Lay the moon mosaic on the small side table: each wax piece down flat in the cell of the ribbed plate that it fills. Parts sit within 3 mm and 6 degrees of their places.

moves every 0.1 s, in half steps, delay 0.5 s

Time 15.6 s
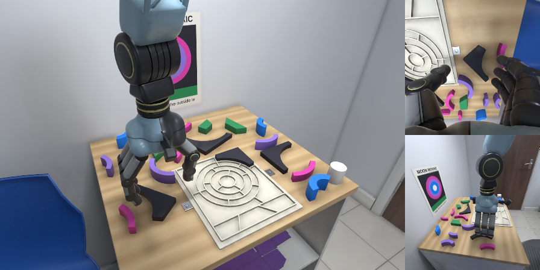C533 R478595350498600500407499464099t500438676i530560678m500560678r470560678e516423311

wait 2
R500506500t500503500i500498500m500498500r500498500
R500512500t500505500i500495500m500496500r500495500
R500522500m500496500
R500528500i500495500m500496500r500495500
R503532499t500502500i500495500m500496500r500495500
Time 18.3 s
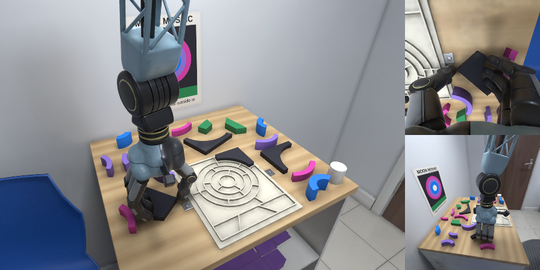C533 R478609350499600499407499464058t500452676i530539678m500533678r470539679e509433318

R500494500i500494499
R500486500t500512498i500493499m500492498r500493499
R501468498
R501452498
R500442500
R502446501
R508464501500502500500
R518482503500506500500
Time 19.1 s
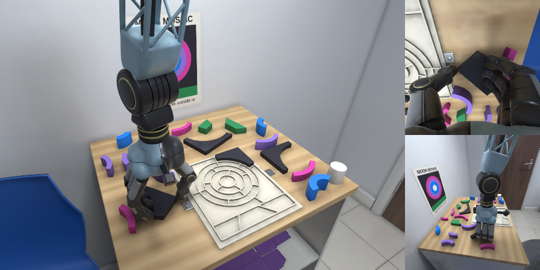C533 R478608350499600499407499464054t500454676i530538678m500532678r470538678e509432318

R540494506498512499500
R564496511500518500500
R590498516500524500500
R604500518500530500500
R613502519500532500500
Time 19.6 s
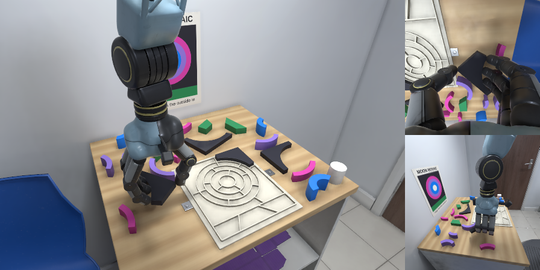C533 R478596350499600500406499465054t500454676i530537678m500531678r470538678e515423311

R615500517500532500500e554490510
R617498518500532500500e556490510
R616498520500532500500e558492511
R614500519500532500500e560496512
R609500517501532498500e559498509
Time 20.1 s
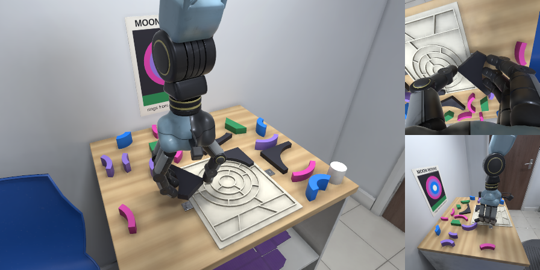C533 R497595353499600500402499482054t500454676i530537678m500531678r470538678e525420313

R595500514501528498500e553498507
R577500512500522500500e540500506
R550500508500514500500
R528504506501508498500
R512512502
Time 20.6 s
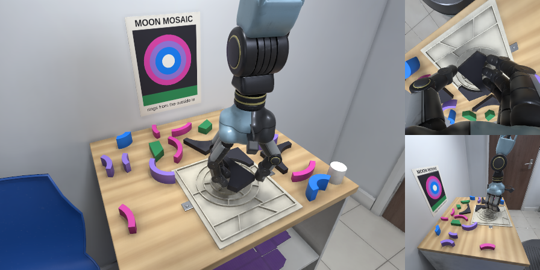C533 R527595358498600500401498512054t500454676i530537678m500531678r470538678e541418316

R504522501
R502526501
R500526500
R498518499
R498510499
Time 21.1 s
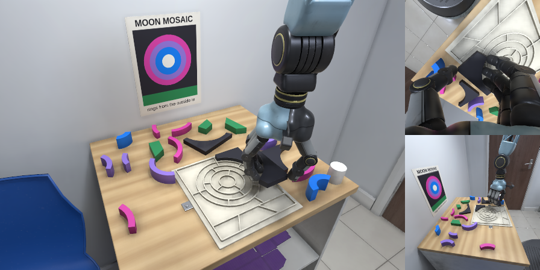C533 R544595360498600501404498529054t500454676i530537678m500531678r470538678e551418317

R500502500
hold
hold
R500500500
hold
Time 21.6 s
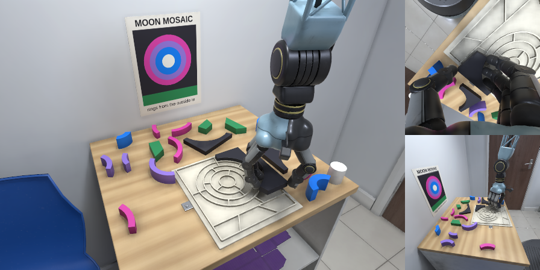C533 R545601360499600501404499529054t500454676i530537678m500531678r470538678e550422322

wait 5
R498500499
R496504499
R494508498
R496512500
R498514499
R500514500
R500512500
